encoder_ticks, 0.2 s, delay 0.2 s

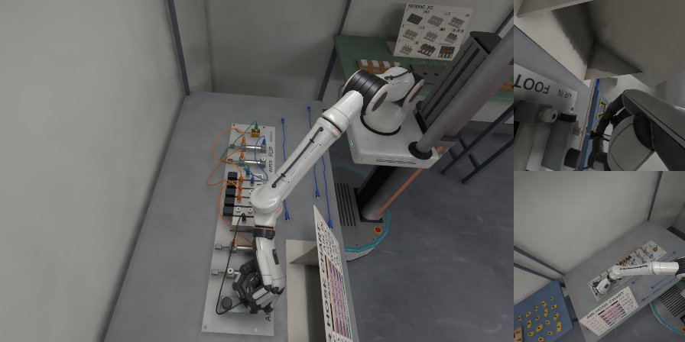R joints -45 63 64 -70 -45 4, 594 731 105, 58 61 -53, -71 71 4, 0, tips 25 50 155, 28 77 157, 9 64 89, -14 61 79, -31 59 72. Torso joints 558. Base. Camera 597 859 903, -2 -60 -80, -100 -4 6
1537,2766,2772,1249,1535,2094,0,25,50,155,28,77,157,9,64,89,-14,61,79,-31,59,72,558,0,0,2048

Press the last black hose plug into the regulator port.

1537,2770,2771,1258,1533,2084,0,28,58,152,28,71,154,9,64,89,-14,61,79,-31,59,72,558,0,0,2048
